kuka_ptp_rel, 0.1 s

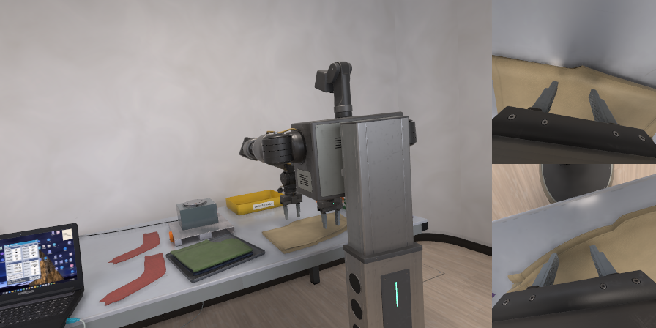R joints 86 -3 -117 126 -70 -19 31, 298 -53 60, 0 0 -100, -11 99 0, 59. L joints 90 4 -117 87 -63 2 0, 506 58 62, -1 0 -100, 12 -99 0, 60. Torso joints 760. Base. Camera -901 597 545, 97 -22 -12, -23 -97 -11

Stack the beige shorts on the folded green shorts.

R: PTP_REL {A1 -0.36, A2 -1.96, A3 0.60, A4 -2.43, A5 -0.24, A6 0.94, A7 0.40}
L: PTP_REL {A1 -0.31, A2 -1.64, A3 -0.18, A4 -2.31, A5 -0.08, A6 0.73, A7 -1.05}
